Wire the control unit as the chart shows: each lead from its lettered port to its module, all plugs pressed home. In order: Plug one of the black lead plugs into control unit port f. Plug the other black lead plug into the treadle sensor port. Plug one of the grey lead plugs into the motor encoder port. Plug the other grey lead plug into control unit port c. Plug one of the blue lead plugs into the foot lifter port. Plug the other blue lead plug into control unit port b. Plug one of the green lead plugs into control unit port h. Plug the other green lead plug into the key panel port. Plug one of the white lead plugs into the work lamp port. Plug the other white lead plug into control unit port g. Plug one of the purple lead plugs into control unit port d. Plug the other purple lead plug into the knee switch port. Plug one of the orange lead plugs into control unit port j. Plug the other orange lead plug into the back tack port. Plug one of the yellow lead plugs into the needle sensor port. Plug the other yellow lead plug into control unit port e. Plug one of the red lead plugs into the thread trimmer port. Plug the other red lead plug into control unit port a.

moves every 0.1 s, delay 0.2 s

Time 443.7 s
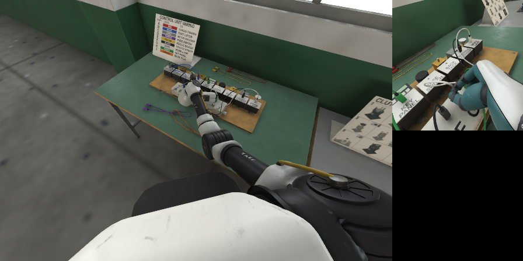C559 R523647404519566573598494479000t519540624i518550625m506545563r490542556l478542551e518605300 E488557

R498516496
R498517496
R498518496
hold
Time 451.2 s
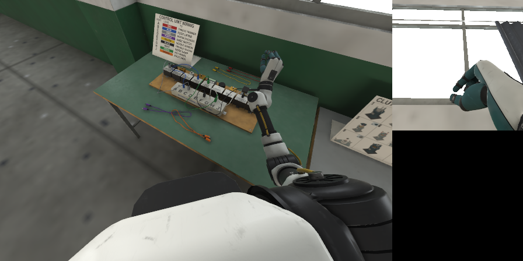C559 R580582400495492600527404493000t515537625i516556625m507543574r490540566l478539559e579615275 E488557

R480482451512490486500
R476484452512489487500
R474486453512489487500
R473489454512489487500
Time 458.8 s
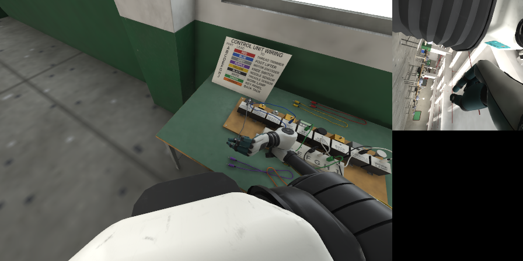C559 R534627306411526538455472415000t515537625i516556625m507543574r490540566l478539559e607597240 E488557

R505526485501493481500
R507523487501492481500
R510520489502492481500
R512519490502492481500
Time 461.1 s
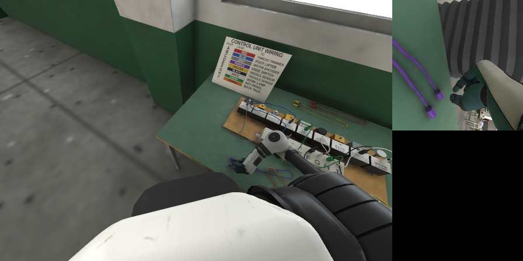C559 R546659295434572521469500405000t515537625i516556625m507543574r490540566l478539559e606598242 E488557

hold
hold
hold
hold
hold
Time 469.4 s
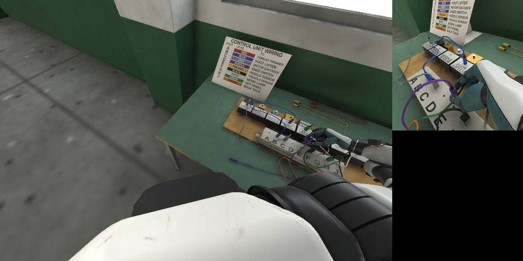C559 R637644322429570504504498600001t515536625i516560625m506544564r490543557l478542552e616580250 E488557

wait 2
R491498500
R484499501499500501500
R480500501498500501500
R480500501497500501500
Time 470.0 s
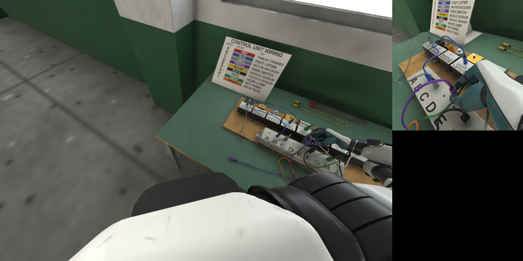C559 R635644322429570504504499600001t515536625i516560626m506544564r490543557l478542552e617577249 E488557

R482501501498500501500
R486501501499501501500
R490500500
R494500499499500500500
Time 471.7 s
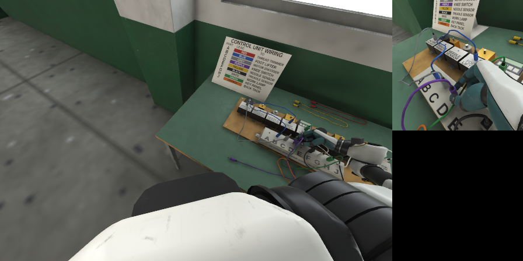C559 R628648323427568502504502600001t515536625i516560626m506544564r490543557l478542552e618576247 E488557

R498502499
R498502499t500510497i501489497m500501499r500500499l500500499
Rt500512496i501488496
Rt501514495i502486495
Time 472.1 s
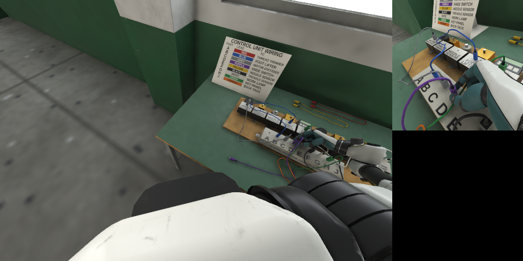C559 R628649323427568502505502600001t516537624i516560626m506545563r490543557l478542551e617579248 E488557

R497501498t501516494i503484494
Rt501517494i503483494
Rt501518493i503482493
hold
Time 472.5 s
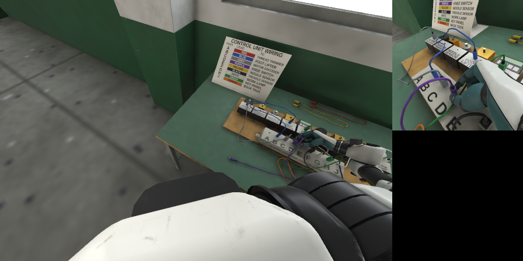C559 R628650323427568502505502600000t516537624i516560625m506545563r490543556l478542551e616580248 E488557

hold
R497498499t501516494i502484494l500500501
Rt500506497i500492497m500500503r500500503l501498502
R497497499t499495500i498502500m500497507r500497506l500499504
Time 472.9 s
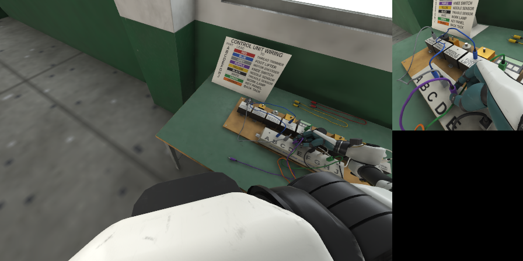C559 R628650323427568502505502600000t516537624i517560625m506545563r490543556l478542551e616580248 E488557

Rt499491500i498505500m500499507r500498505l500498505
R497496499t499491501i498506500
R497495499i499504500m500500502r500500502l500500502
R497489499503500500500t500498500i499501500m500500503r500500502l501500502
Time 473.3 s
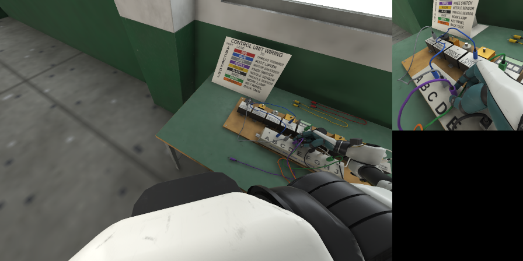C559 R628650322427569502505503600009t515530624i515565625m506544570r490541562l478539556e616579247 E488557

R497485499505500500500r500500502
R496482499506500500500i500499500m500500502r500500502
R496482499505500500500m500500502r500500502l500500502
R495487499503500500500
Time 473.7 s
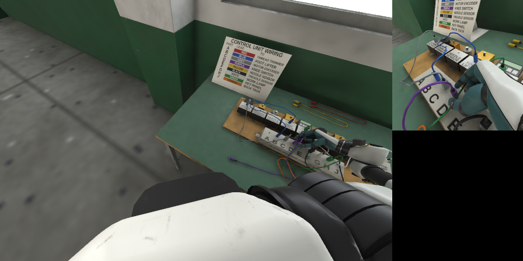C559 R628646323427568505504497600012t515528624i515566625m506543573r490541564l479539558e619572247 E488557

Rr500500501
R496496499
hold
hold
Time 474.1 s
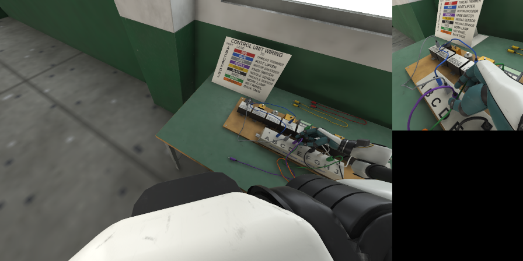C559 R627644323427568507504494600011t515528624i515565625m506543574r490541566l478539560e621565249 E488557

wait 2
Rt500503500i500496500
R496497499t500504500i500495500
R496498500t500504500i500495500
Rt500504500i501494500
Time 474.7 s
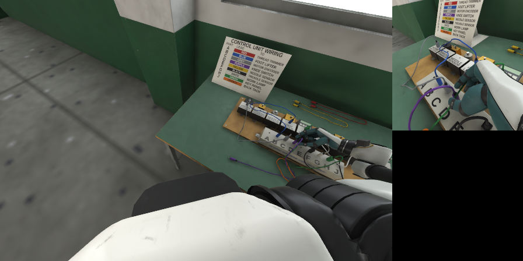C559 R627644323427568507504494600008t515530624i515563626m506543574r490541566l478539560e621565249 E488557

R497499500t500504500i501494500
R497501500t500504500i501494500
R497503499t499505500i500495500
R497504499t499506499i500499499
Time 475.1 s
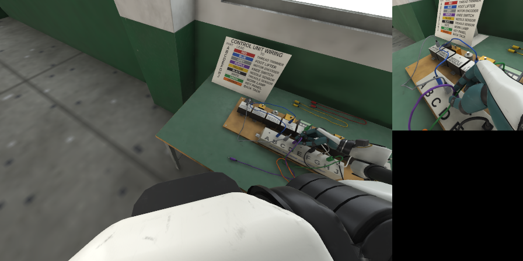C559 R627644323427568507504494600003t516532625i516558626m506543574r490541566l478539560e620570247 E488557

R497506498t499506500
R497506498t499508498i501490497
R498507498t499508497i502487497m500500498r500500498l501500498
R498508498t498509497m500500497r500500497
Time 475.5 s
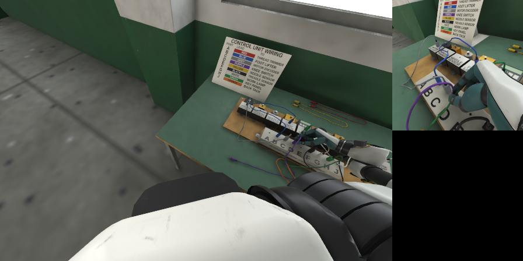C559 R627646324427568507504494600000t518535625i516558626m506543574r490541566l478539560e619575247 E488557

Ri501486496m500500497l501500497
R498508497t497512496i501486495m500500497r500500497
R498509497t497513496i501485495m500500497l500500498
R498507498t498515495i502485494m500500497r500501498l500500498
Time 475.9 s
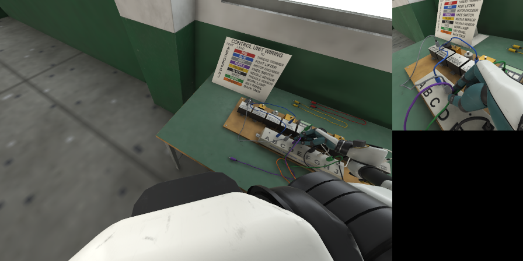C559 R628646324427568507504494600000t518534625i517554626m506543571r490540563l479539557e618578247 E488557

R497508498t497511497i501490497m500501498r500501498l500501498
R497509497t497510497r500501499l500501499
R498510497m500500501
Rr500500501l500500501
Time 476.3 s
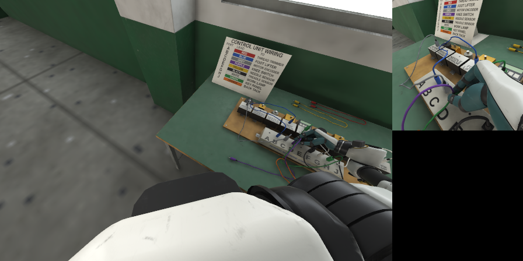C559 R628647324426567508504494600000t519534625i516553626m506544568r490541560l479540555e617580248 E488557

hold
R497511496
hold
hold
R498502497t496510497i501492497m500500501r500500501
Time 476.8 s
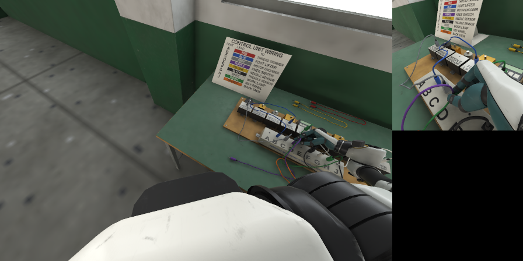C559 R628647325426567508504493600000t520534625i516553626m506543569r490541561l478540555e617581248 E488557

R497496497t496504498i501499499m500500503r500500502l500500501
R497495497t496497499i499509500m500500504l501499503
R497495498t496494499i498514500m500500505r499500502
R497495498t496493500i498516499r499500502l500499503
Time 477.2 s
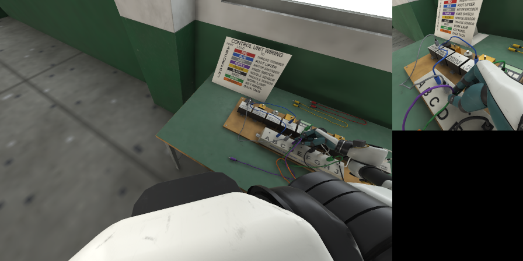C559 R627646323427568507504495600003t518532624i516556626m506543572r490541563l479540557e618574246 E488557

R497494499t497494500i499509499r500500502
R500492499t498496500i500502499l500500501
R503489499t500499500r500499501
R506486498t500501500i500499500r500499501
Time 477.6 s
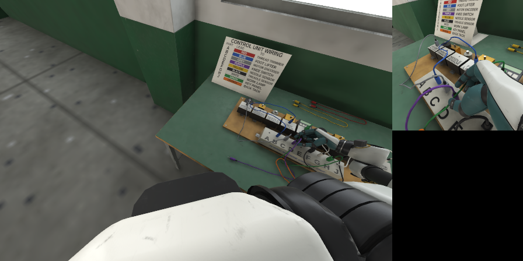C559 R628645323427568507504494600014t514526624i515568625m506543575r490541565l478539559e619572247 E488557

R505485498
R502489498
hold
R497496499
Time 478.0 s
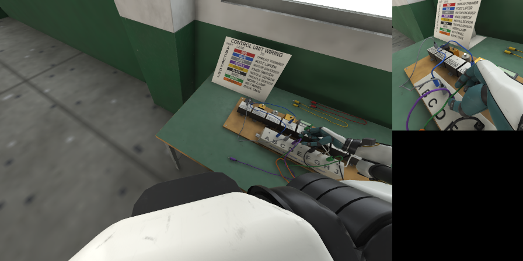C559 R631641323427568507504494600013t515527624i515567625m506543575r490540566l479539559e620567249 E488557

hold
hold
hold
hold
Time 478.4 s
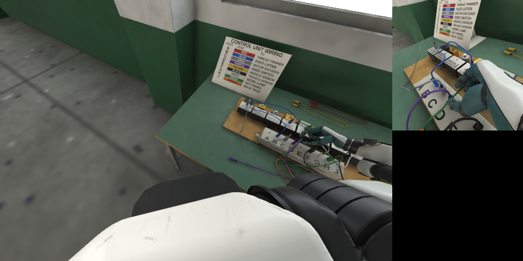C559 R631641323427568507504494600013t515527624i515567625m506543575r490540566l479539559e620567249 E488557

R501486501502500500500t500504500i500496500
R506476503505500501500
R505468505509498502500t500504500i500496500e503477517
R499470502513496502500t500503500i500496500e502483514
R486483494515493501500t500503500i500496500e501488509
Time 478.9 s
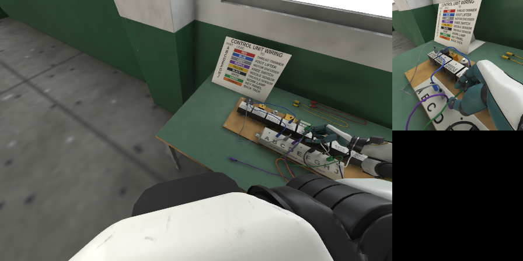C559 R634633325426566512503486599007t515531624i515563625m506543575r490540566l479539559e621562252 E488557

R474497483516491500500t500503500i500495500e501500494
R463510474516489499500t500504500i500495500e500510480
R456516470516489499500i500496500
R451520470516489499500i500499500
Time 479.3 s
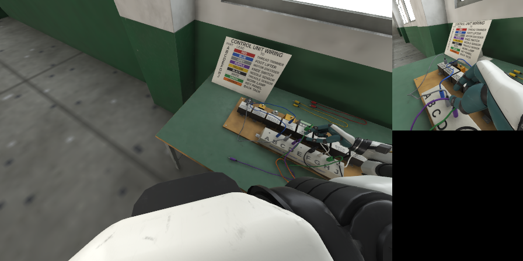C559 R626634320424563516492467594001t515534624i516558626m506543575r490540566l479539559e622560251 E488557

R449519472516490498500t501504499i501495498m500500499r500500499
R447517475516490497500t500502500i500499500r500500501
R446514477517490497500t500502499i500497499r500500499
R447510481518490497500t500506498i501494498m500500498r500500498l500500498
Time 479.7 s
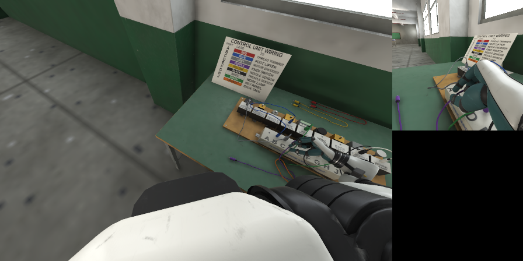C559 R607643309423561519478447582000t515538624i516554625m506543574r490540566l479539559e620569240 E488557

R449506484518490497500t500500501i500501501m500500501r499500500l501500500
R451503488518491496500t500501500i500499500m500500501r500500501
R453501491518492496500t501505498i501495498m500500498r500501499l500500499
R455499493518492496500t500499500i500502500m500501500r500500501l500500501
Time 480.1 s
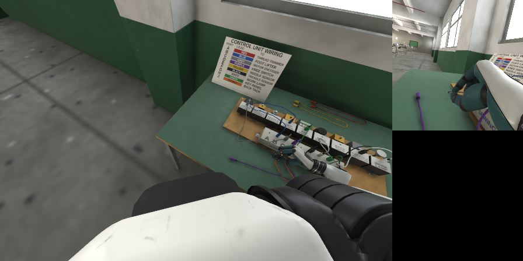C559 R586646303423559525466430563000t515539624i516554625m506543574r490540566l479539559e616577230 E488557

R457497495519492496500t500498501m500500501
R460495496519492496500l500500501
R462493498518493496500
R465492499518493495500
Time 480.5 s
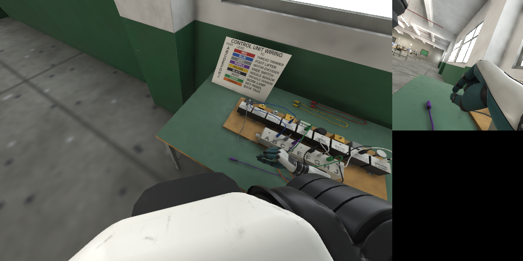C559 R567646300423556533455418535000t515538624i516555625m506543574r490540566l479539560e612584225 E488557

R468492500518493495500
R472492501518492495500
R475492502518492494500
R478491503518492493500
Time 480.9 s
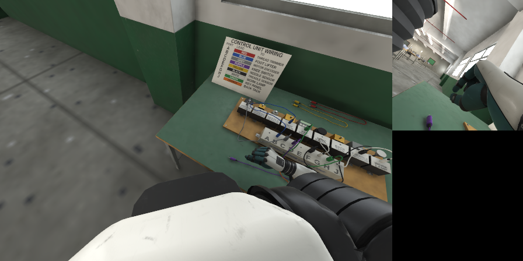C559 R557643300424552538448416512000t515538624i516556625m506543574r490540566l478539560e609588224 E488557

R480492504517492493500
R484493505516491492500
R488495506516491491500
R493496507515490490500
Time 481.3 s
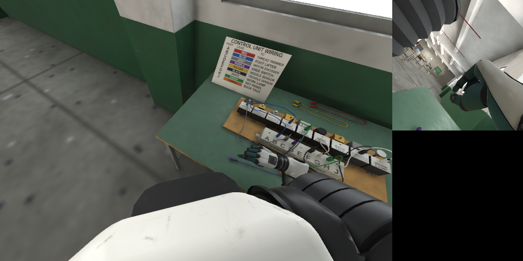C559 R549641302425550542440422485000t515538624i516556625m506543574r490540566l478539560e609590226 E488557

R497497508514490489500
R502498509512489487500
R505499509511489487500
R509500511510489486500
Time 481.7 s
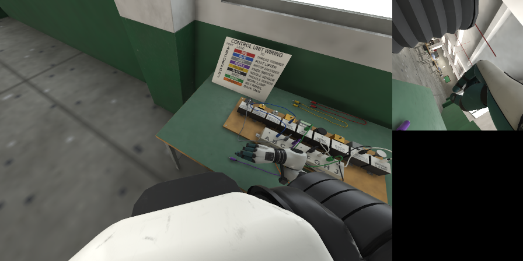C559 R548640305427555541432439459000t515538624i516556625m506543574r490540566l478539560e612587233 E488557

R512501511509490485500
R514502512508490484500
R514502511507490483500
R512502509507490484500
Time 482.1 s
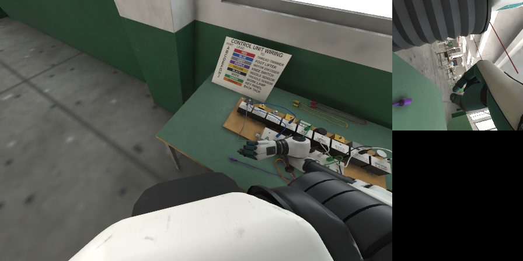C559 R553641309433563539428457445000t515538624i516556625m506543574r490540566l478539560e617579243 E488557

R508503506508490484500
R501506501510489485500
R494509495511489487500
R489515489512490491500
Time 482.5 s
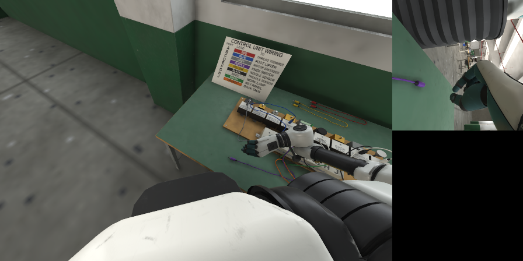C559 R557644311442572538431480431000t515538624i516556625m506543574r490540566l478539560e620567253 E488557

R486520486512492493500
R486522488509495496500
R487523492505497498500
R489521496501498499500
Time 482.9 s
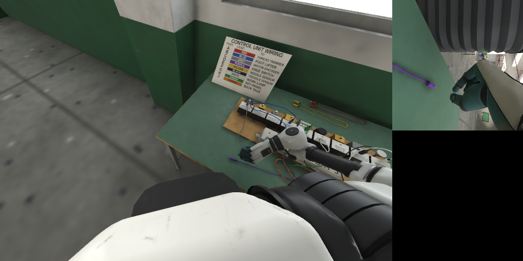C559 R552651307445572543438499422000t515538624i516556625m506543574r490540566l478539560e618576246 E488557

R491517498
R494510500
hold
hold
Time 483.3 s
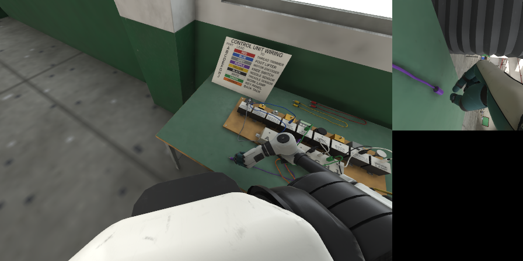C559 R549659306445572543439500421000t515538624i516556625m506543574r490540566l478539560e611590241 E488557

hold
Rt500491500i499509500
Rt500490500i499510500
R499499500i499508500
hold
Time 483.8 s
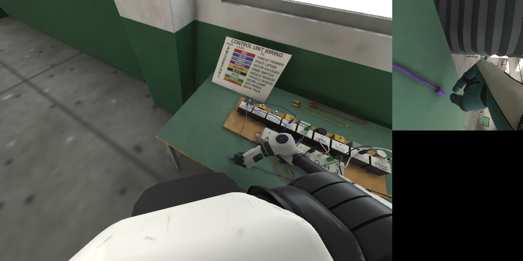C559 R549659306445572542439500421006t515532624i516562625m506543575r490540566l478539560e611591241 E488557

hold
hold
R499500501
R499504501
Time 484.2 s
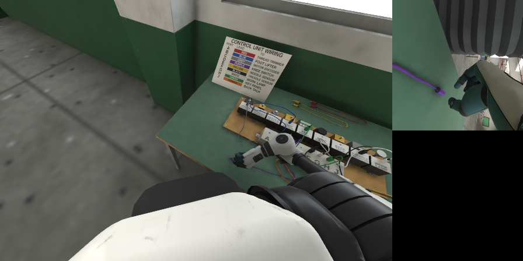C559 R549659306445572542439500421011t515528624i515565625m506543575r490540566l478539560e611591241 E488557

R499509502
R499513502
R499513501
R499512500
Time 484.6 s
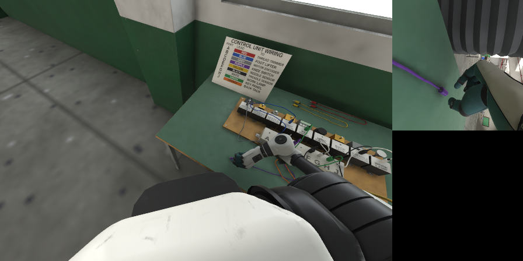C559 R549662306445572542439500421011t515528624i515565625m506543575r490540566l478539560e608595240 E488557

R499510500
R499507501
R500504501
hold
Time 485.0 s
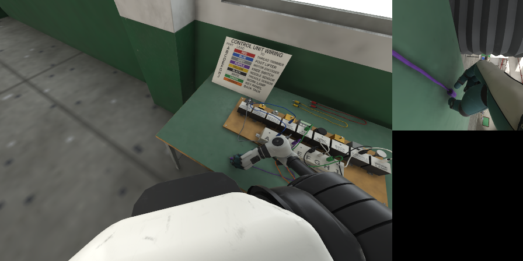C559 R549667306445572542439500421011t515528624i515565625m506543575r490540566l478539560e605599239 E488557

hold
R499501500t500502500i500498500
Rt500505500i500496500
hold
Rt501505500i501495500
